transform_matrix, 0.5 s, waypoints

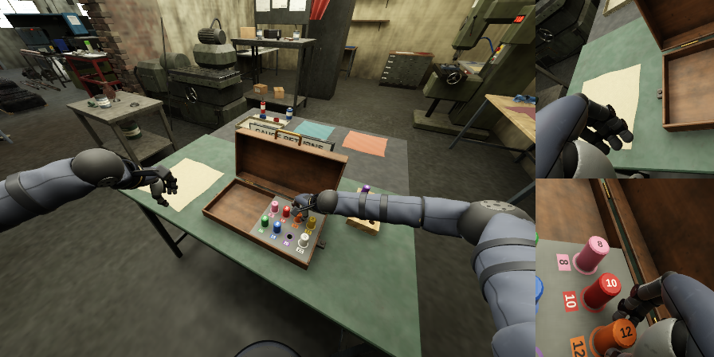R 579 -129 78, 1 2 -100, 94 34 2, 25, tips 15 27 124, 24 67 125, 6 65 125, -10 43 56, -22 42 51. L 500 302 274, 0 0 -100, -100 0 0, 34, tips 15 -22 124, 21 -72 125, 4 -71 125, -13 -73 122, -28 -74 109. Base. Head 0 42. Camera 133 0 680, 74 0 -67, 0 -100 0
right matrix: -0.345 0.939 0.014 0.579 0.939 0.344 0.017 -0.129 0.011 0.019 -1.000 0.078; gripper: 0.025; thumb: 0.015 0.027 0.124; index: 0.024 0.067 0.125; middle: 0.006 0.065 0.125; ring: -0.010 0.043 0.056; little: -0.022 0.042 0.051
left matrix: -0.002 -1.000 0.001 0.500 -1.000 0.002 0.000 0.302 0.000 -0.001 -1.000 0.274; gripper: 0.034; thumb: 0.015 -0.022 0.124; index: 0.021 -0.072 0.125; middle: 0.004 -0.071 0.125; ring: -0.013 -0.073 0.122; little: -0.028 -0.074 0.109
base: 0.000 0.000 0.000
head: 0.003 0.733

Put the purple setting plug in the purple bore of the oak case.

right matrix: -0.345 0.939 0.013 0.580 0.939 0.344 0.017 -0.129 0.011 0.018 -1.000 0.077; gripper: 0.039; thumb: 0.015 0.019 0.124; index: 0.024 0.074 0.125; middle: 0.007 0.074 0.125; ring: -0.010 0.041 0.062; little: -0.022 0.040 0.055
left matrix: -0.002 -1.000 0.000 0.501 -1.000 0.002 0.001 0.302 -0.001 0.000 -1.000 0.274; thumb: 0.015 -0.023 0.124
head: 0.005 0.733
